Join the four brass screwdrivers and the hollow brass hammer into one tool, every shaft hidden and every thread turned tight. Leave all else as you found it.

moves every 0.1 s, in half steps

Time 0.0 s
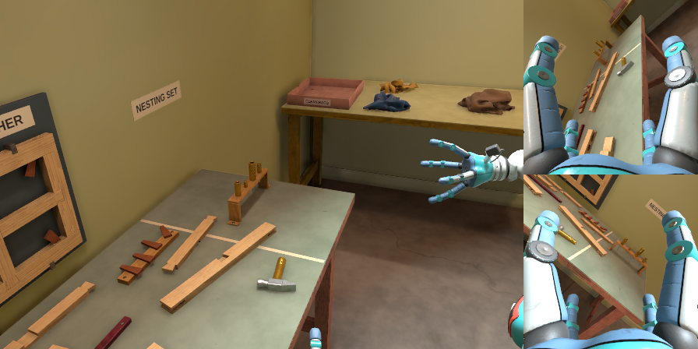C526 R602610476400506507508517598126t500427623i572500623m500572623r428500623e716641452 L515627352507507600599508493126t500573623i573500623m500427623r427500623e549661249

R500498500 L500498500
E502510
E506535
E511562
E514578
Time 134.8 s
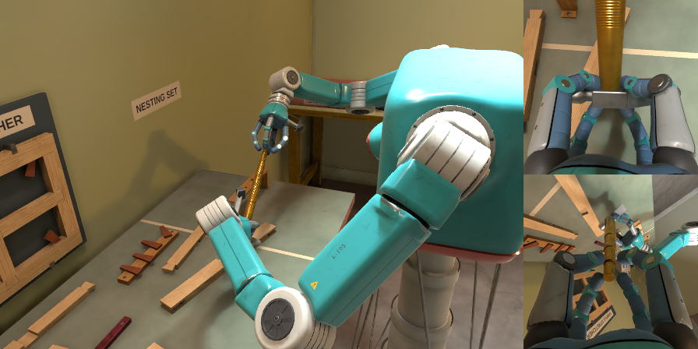C526 R501605508473565430498426432024t500481623i519500623m500519623r481500623e578594575 L484646463516572567586456527028t500521622i521500621m500479621r479500621e510615363

R502496499528432573500 Lt502472481i461508466m510530480r531510478
R502496499528432573500 Lt502472481i461508466m510530480r531510478
R502498499528432573500 Lt502472482i461508467m510530480r531510479
R502498499528432573500 Lt502472482i461508467m510530480r531510479
R502496499528432573500 Lt502472481i461508466m510530480r531510478
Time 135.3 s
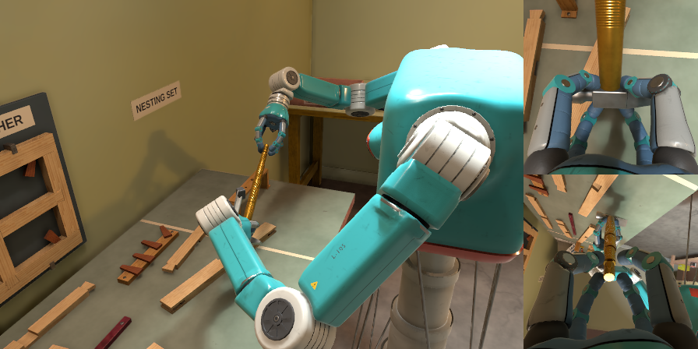C526 R501605508473566430578473444024t500481623i519500623m500519623r481500623e578595574 L484646463516572567586456527028t500521622i521500621m500479621r479500621e510615363

R504496498528432573500 Lt502472481i461508466m510530480r531510478
R504496498527432571500 Lt502472481i461508466m510530480r531510478
R502496499528432573500 Lt502472481i461508466m510530480r531510478
R502496499524440564500 Lt502472481i461508466m510530480r531510478
R504498500513466536500 Lt502472481i461508466m510530480r531510478
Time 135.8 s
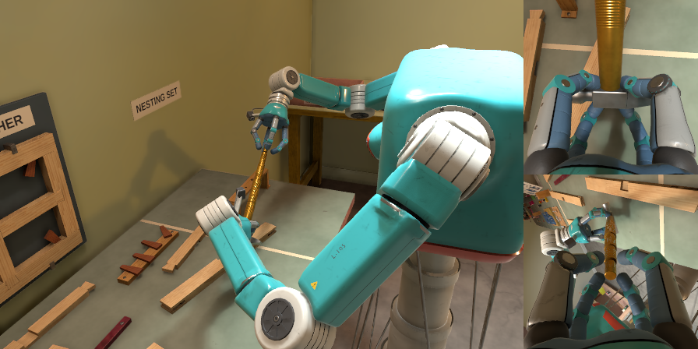C526 R501604508473566430592540502024t500481623i519500623m500519623r481500623e578596573 L484646463516572567586456527028t500521622i521500621m500479621r479500621e510615363

R503498501503490512500 Lt502472481i461508466m510530480r531510478
Lt502472481i461508466m510530480r531510478
Lt502472481i461508466m510530480r531510478
Rt500505500i494500499m500496500r505500500 Lt502472481i461508466m510530480r531510478
R500496500499502498500 Lt502472481i461508466m510530480r531510478
R499494498497506495500t500505500i495500500m500496500r505500500 Lt502472481i461508466m510530480r531510478
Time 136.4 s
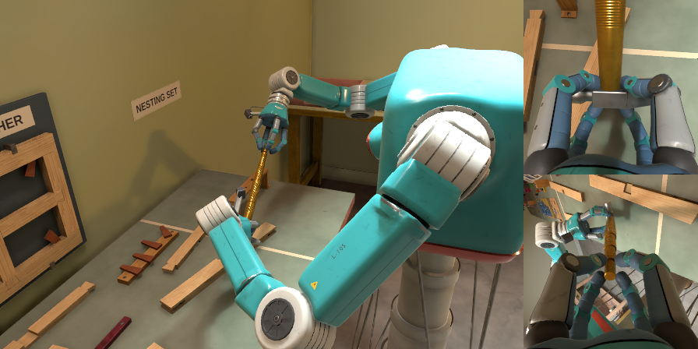C526 R501604508473565429590544506017t500486623i515500623m500516623r485500623e578596573 L484646463516572567586456527028t500521622i521500621m500479621r479500621e510615363

R501496497497512488500t500505500i496500500m500496500r505500500 Lt502472481i461508466m510530480r531510478
R502496499491522476500t500505500i496500500m500496500r505500500 Lt502472481i461508466m510530480r531510478
R502498499482542453500t500504500i495500500m500496500r505500500 Lt502472481i461508466m510530480r531510478
R501498497476560436500t500501500m500495500r504500500 Lt502472481i461508466m510530480r531510478
R503498496473568429500t500502499i497500499m500498499r503500499 Lt502472481i461508466m510530480r531510478
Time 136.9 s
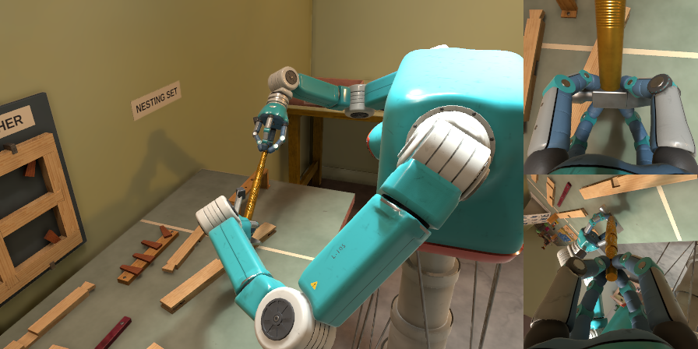C526 R500604508473565430594504467009t500490624i511500624m500512624r489500624e578596573 L484646463516573567586456527028t500521622i521500621m500479621r479500621e510615363

R504498498472570427500t500510494i486500491m500486492r515500491e501492506 Lt502472482i461508467m510530480r531510479
R504498498471568425500t500517489i476500483m500477484r524500483 Lt502472482i461508467m510530480r531510479
R502496499471568425500t500518488i474500481m500476483r526500481 Lt502472481i461508466m510530480r531510478
R502496499472570427500t500519487i473500480m500474481r527500479 Lt502472481i461508466m510530480r531510478
R502496499474570426500t500520487i472500479m500473480r528500478 Lt502472481i461508466m510530480r531510478
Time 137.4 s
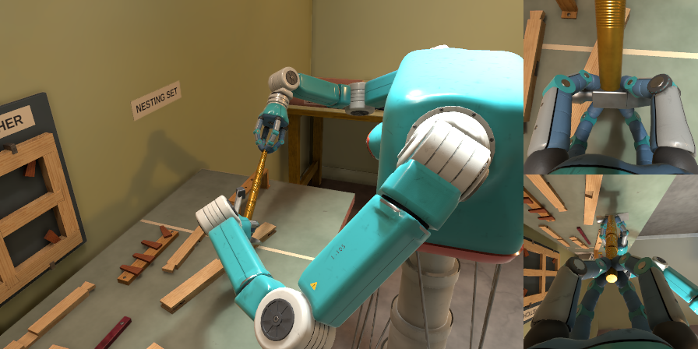C526 R500605508472565430535439429005t500492622i510500622m500511622r491500623e578594574 L484646463516572567586456527028t500521622i521500621m500479621r479500621e510615363

R502498499471568425500i472500478 Lt502472482i461508467m510530480r531510479
R502498499471568425500 Lt502472482i461508467m510530480r531510479
R502498499472570427500t500519486 Lt502472482i461508467m510530480r531510479
R502496499472570427500 Lt502472481i461508466m510530480r531510478
R504496500471568425500 Lt502472481i461508466m510530480r531510478
